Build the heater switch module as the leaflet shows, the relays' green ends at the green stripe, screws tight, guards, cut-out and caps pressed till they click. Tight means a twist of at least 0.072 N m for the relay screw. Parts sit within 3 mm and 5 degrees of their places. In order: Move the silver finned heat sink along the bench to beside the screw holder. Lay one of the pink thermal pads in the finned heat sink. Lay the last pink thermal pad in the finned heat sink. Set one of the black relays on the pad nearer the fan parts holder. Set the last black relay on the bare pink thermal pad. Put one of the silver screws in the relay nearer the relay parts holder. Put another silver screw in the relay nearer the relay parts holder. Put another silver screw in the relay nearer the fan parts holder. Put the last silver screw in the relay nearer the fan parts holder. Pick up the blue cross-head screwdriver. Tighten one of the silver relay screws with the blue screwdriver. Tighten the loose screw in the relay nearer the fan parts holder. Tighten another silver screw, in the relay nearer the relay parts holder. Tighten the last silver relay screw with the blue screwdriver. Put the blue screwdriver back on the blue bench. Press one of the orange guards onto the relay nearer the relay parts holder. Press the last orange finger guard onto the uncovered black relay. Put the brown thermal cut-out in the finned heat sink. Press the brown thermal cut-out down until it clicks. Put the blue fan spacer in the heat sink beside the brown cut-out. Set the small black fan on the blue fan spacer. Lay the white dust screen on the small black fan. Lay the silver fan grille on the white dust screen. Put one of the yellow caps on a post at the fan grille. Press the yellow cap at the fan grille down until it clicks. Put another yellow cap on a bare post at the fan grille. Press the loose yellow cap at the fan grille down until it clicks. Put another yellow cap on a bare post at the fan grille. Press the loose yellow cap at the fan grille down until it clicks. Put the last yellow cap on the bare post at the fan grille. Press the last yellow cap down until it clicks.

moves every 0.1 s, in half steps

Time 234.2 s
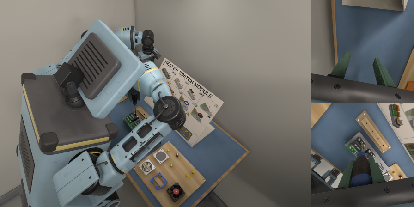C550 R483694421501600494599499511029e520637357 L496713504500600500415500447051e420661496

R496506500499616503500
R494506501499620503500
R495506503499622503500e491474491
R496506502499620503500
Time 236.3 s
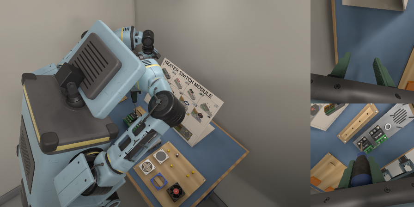C550 R482691422494600499520500402029e515626353 L497713504500600500415500447051e420661496

R500500496500382500500
R501500497500382500500
R503500496500382500500
R503500496499380498500
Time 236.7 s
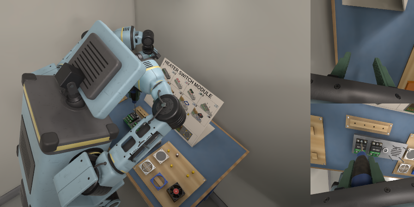C550 R482691421498600494594500465029e518634356 L496713504500600500415500447051e420662496

R502500499499382498500e506522511
R502500499500382500500
R504500500500382500500
R504500500500382500500
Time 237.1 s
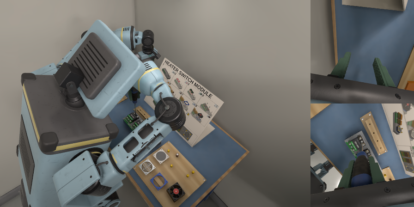C550 R483691421503600494586500550029e520639358 L496713504500600500415500447051e420661496

R504498503500382500500
R504498503500382500500e509520500
R502500504499382498500
R501500502499380498500
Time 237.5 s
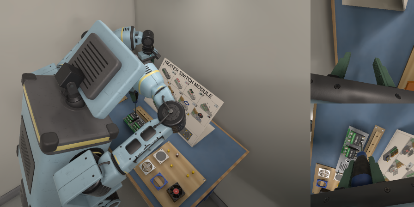C550 R484691421507600499515500599029e522644358 L496713504500600500415500447051e420662496

R499500503500382500500
R500502504500382500500e510520497
R500504504499382498500
R499506503499382498500
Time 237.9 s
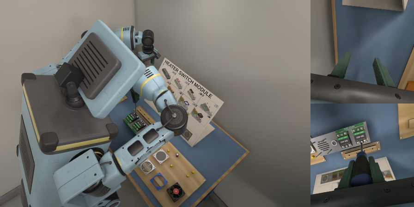C550 R484692422505600504432500574029e524649358 L496713504500600500415500447051e420661496

R496508502500390500500
R498512501500430500500
R500516500500480500500e504504495
R500512500500540500500e498470492
